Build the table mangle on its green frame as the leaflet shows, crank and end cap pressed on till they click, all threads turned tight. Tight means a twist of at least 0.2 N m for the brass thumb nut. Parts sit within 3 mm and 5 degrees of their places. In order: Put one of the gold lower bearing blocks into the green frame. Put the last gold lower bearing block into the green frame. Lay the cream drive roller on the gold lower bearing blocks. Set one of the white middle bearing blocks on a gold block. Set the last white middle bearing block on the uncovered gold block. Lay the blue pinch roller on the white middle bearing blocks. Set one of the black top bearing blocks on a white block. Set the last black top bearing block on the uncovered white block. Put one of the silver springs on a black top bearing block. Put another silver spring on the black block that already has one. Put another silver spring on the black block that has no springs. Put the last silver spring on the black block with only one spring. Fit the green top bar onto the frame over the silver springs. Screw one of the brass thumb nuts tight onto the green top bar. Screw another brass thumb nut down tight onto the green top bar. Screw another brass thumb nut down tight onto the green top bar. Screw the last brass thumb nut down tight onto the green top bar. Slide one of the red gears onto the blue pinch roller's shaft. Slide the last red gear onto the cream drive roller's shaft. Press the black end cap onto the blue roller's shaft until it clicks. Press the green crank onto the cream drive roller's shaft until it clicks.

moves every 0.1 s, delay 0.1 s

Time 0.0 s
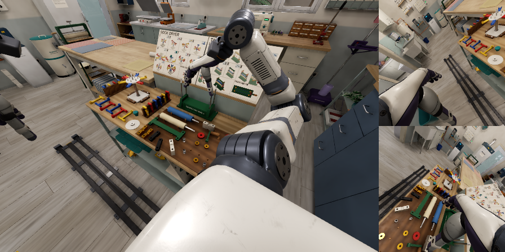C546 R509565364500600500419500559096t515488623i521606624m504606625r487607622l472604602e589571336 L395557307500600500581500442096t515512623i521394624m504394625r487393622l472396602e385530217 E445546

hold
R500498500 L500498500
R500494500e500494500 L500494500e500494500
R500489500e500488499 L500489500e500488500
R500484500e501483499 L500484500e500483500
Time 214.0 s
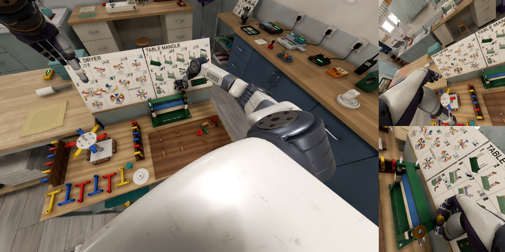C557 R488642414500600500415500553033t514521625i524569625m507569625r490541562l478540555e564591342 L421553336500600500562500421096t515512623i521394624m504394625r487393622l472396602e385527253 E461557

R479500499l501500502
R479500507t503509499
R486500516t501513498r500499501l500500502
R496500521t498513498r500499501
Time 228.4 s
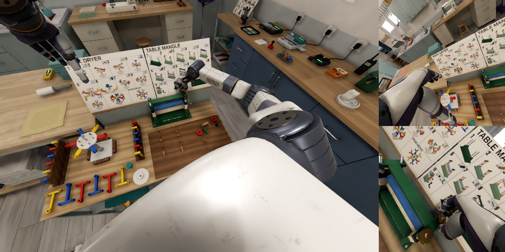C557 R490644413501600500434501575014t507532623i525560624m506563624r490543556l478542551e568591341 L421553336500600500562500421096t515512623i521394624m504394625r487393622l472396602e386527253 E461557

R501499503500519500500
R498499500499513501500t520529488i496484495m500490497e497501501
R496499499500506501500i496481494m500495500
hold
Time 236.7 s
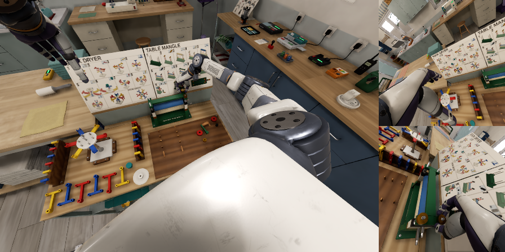C557 R490643412500600500401500513021t515527624i524563625m506565625r490540566l479539559e560586346 L421553335500600500562500421096t515512623i521394624m504394625r487393622l472396602e385527252 E461557

Rt500501500i500497500
Rt501511498i499497499m500495499r500500498l500501499
Rt501515496i499495498m500493498r500500497l500500497
R500500501500504500500t501512497i499496498m500495498l501500497
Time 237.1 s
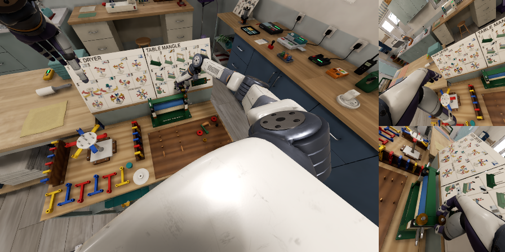C557 R490643412500600500401500513019t515528624i524560625m506564625r490540566l479539559e561586346 L421553336500600500562500421096t515512623i521394624m504394625r487393622l472396602e386527253 E461557

R500500501500511500500t501514497i499494498m500493498r500500497l501500497
R500499501500515500500t501516496i499493498m499492497r500500497l501501497
R500500501500516500500t501519494i498492497m499490496
R500500502500516500500t502521493i498491497m499488495r500500497l500500498
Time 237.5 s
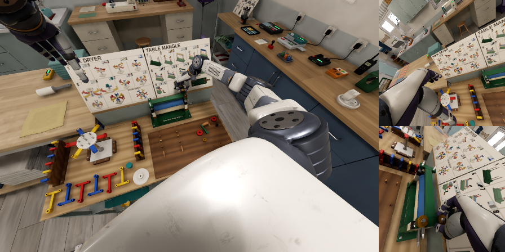C557 R490643412500600500404500529017t515530624i524558625m506564625r490540562l479540555e565586345 L421553336500600500562500421096t515512623i521394624m504394625r487393622l472396602e386527253 E461557

R500500503500516500500t503523492i498491497m499487495r500500497l500500498
R500500503500516500500t505525491i498491497m499486494l500500498
R501500504501517500500i498491496m499487494r500501497l500501498
R501500504501517500500
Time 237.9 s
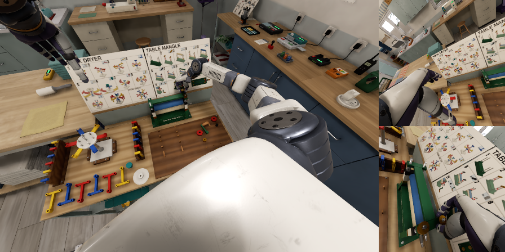C557 R489643412500600500413500549016t510529624i523556624m506565626r490540559l479540553e568586344 L421553336500600500562500421096t515512623i521394624m504394625r487393622l472396602e386527253 E461557

R502500505500517500500l500501499
R502500505500517500500
R502500504500517500500t509525491m500488495r500501499l500501499
R502499504501512500500
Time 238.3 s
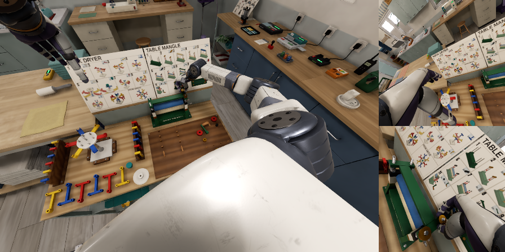C557 R489643413500600500425500566015t507530624i524557624m506564625r490541557l478541552e569586344 L421553336500600500562500421096t515512623i521394624m504394625r487393622l472396602e386527253 E461557

hold
R503499504500502500500t513525491r499502499
hold
Rt513523493
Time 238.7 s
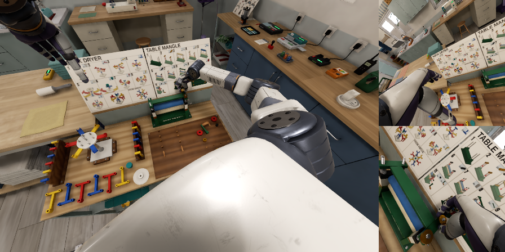C557 R489643413500600500431500573015t505530623i524556624m507564625r490543556l478542551e570586343 L421553336500600500562500421096t515512623i521394624m504394625r487393622l472396602e386527253 E461557

Rt506511498i499497499m499495498r500499500
Rt500499500i500501500m500501500
R503499504t500497500i500503500m500503500r501499500
Rt500496500i500505500m500505500
Rt503495500i500509500m500506500r500499503l500499501
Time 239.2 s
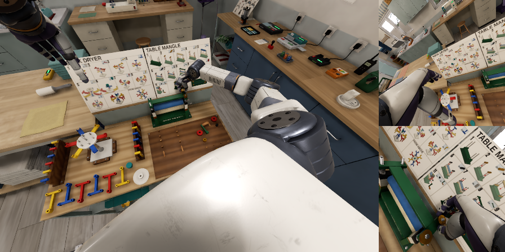C557 R490643413499600500432500573020t506527623i524559624m507566625r490542556l478542551e570586343 L421553336500600500562500421096t515512623i521394624m504394625r487393622l472396602e386527253 E461557

Rt506496501i500510501m500502500r500499504l501498506
Rt507499501i499510501r500499508l500499504
Rt506500501i500504501r500499506l500499503
R499501499500489499500t504501500i500500501m499500500l500500502e500492504
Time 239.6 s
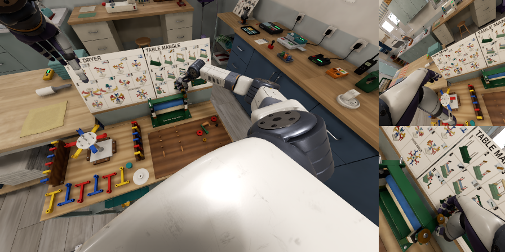C557 R490643413500600500432500574031t511524624i524570625m507569625r491541562l478540555e569586343 L421553335500600500562500421096t515512623i521394624m504394625r487393622l472396602e386527252 E461557

R499501498500474499500t503501500i500498500r499500502
R499500498499465500500t503501500r500500502
R500500499499462500500r500500502l500500502
R500500500500461500500
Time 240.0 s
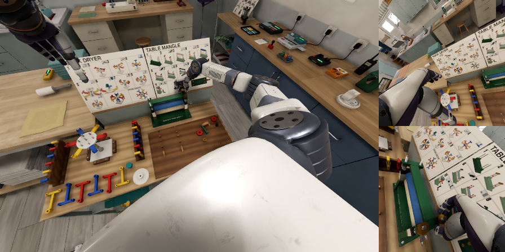C557 R490643413501600500407501537029t515525624i524569625m506569625r490540566l478540557e566584346 L421553335500600500562500421096t515512623i521394624m504394625r487393622l472396602e386527253 E461557

R500500499500472501500l500500502
hold
R500500500500497500500
R500499500l501499501
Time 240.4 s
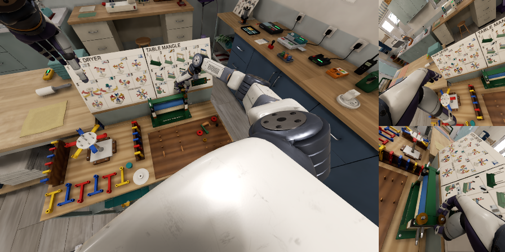C557 R490643412500600500401500513029t515525624i524569625m506569625r490540566l478540559e561584347 L421553335500600500562500421096t515512623i521394624m504394625r487393622l472396602e386527252 E461557

hold
hold
hold
Rt500510500i500491500m500491500
Rt500504499i500499500m500499500
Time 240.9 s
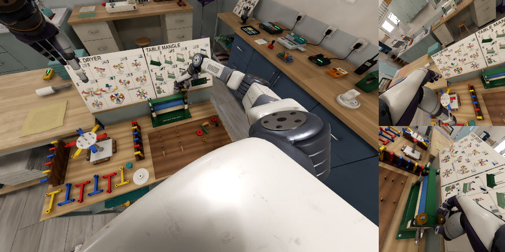C557 R490643413500600500401500513029t515525624i524569625m506569625r490540566l479539560e560584347 L421553335500600500562500421096t515512623i521394624m504394625r487393622l472396602e386527252 E461557

Rt500502500i500499500m500498500
Rt500499500i500495500m501500500
Rt500499500i500496500m501500500
Ri500495500
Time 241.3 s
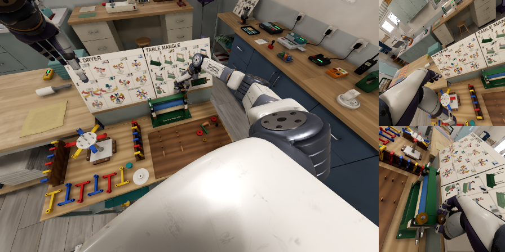C557 R490643413500600500401500513022t515527625i524563626m506565625r490540566l479539560e560584347 L421553335500600500562500421096t515512623i521394624m504394625r487393622l472396602e386527252 E461557

Rt500505499m500498499
Rt501512498i499496499m499495499r500500498l500501498
Rt501513497i499495498m499494498r500500497l501500497
Rt501512497
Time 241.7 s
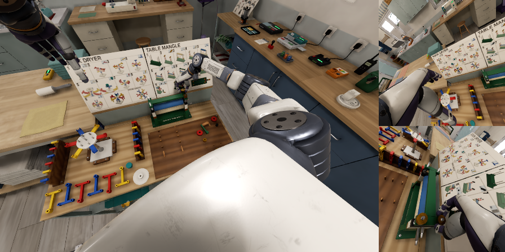C557 R490643413500600500401500513019t515528624i524561626m506564625r490540565l479539559e560584347 L421553335500600500562500421096t515512623i521394624m504394625r487393622l472396602e386527253 E461557

R500500500500503500500t501514496i499493498m500494498r500500497l501500497
R499500500500509500500t501516495i499492497m500493497r500500497
R499500500500514500500l500500498
R499500500500515500500t502518495m499492497r500500497l500500498
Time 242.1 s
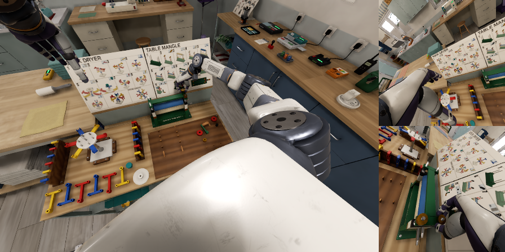C557 R490643413500600500402500518018t514529624i524560625m506564625r490540562l479539556e562584347 L421553335500600500562500421096t515512623i521394624m504394625r487393622l472396602e386527252 E461557

R500500501501516500500t504519494l500500498
R500500502501516500500t505519494m499490496r500500497l500501498
R500500503500516500500t505521493i498493498m500489495l500501498
R500500503500516500500t505522492i498492497m500487494r499501498
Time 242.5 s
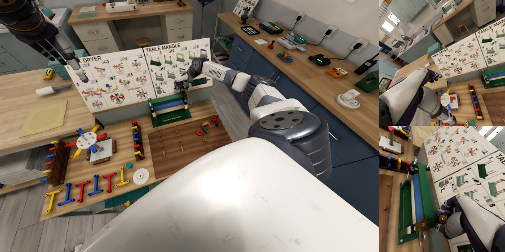C557 R490643413500600500409500542017t513530624i524559624m506565625r491540559l479540553e567584345 L421553336500600500562500421096t515512623i521394624m504394625r487393622l472396602e386527253 E461557

R500500503500516500500t507522492
R501500503500517500500t508523492l500501499
R501499504500517500500t507523492m498489495r500501499
R501499503501517500500e503497500
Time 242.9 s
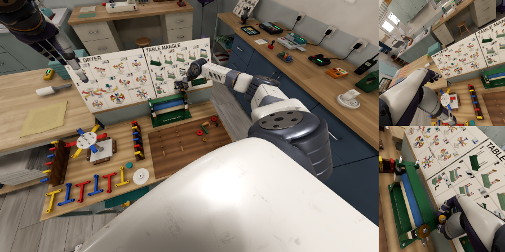C557 R490643413500600500420500560017t510530624i524558624m507564625r490540557l479541552e569584345 L421553336500600500562500421096t515512623i521394624m504394625r487393622l472396602e386527253 E461557

R501499503501514500500
R502499504500509500500t511522493m499490497r500502499
R502499504
hold
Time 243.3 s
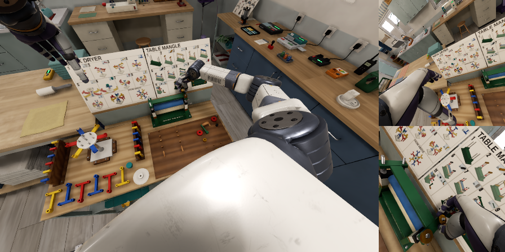C557 R490643413500600500432500573016t506530623i524557624m506564625r490541557l478541551e570583345 L421553336500600500562500421096t515512623i521394624m504394625r487393622l472396602e386527253 E461557

hold
Rt508514497i499496499m500494498
Rt501502500i500499500m500499500
Rt500498500i500502500m500502500
Rt500496500i500504500m500504500
Rt501495500i500507500m500506500r500499501l500499501
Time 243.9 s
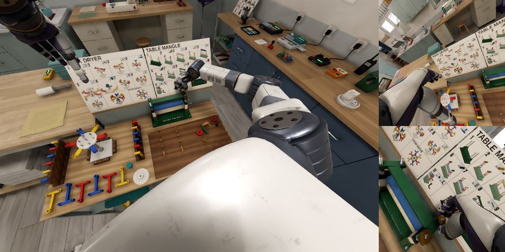C557 R490643413500600500433500574021t507527624i524560624m506566625r490543556l478541551e570583344 L421554336500600500562500421096t515512623i521394624m504394625r487393622l472396602e386527253 E461557

Rt505496500i500508500m500503500r500499502l501498503
Rt506498501i499509501r500498506l500498505
Rt506500501i499505501r500499504
R500501499500494500500i500501501e501496502
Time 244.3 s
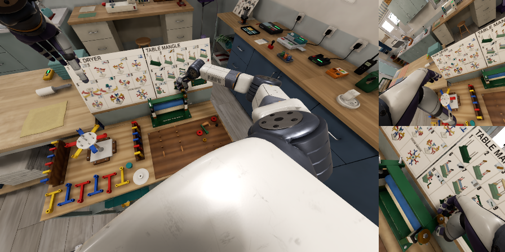C557 R490643414500600500433500574031t512524624i524570625m506569625r490541561l478539556e570583344 L421553335500600500562500421096t515512623i521394624m504394625r487393622l472396602e386527252 E461557

R500501498500479500500t503501500i500499500r500498503l501500502
R500500498500467499500t503501500
R500500499500462500500t503501500r500499503l501500502
R500500500500461500500t501500500l500500502
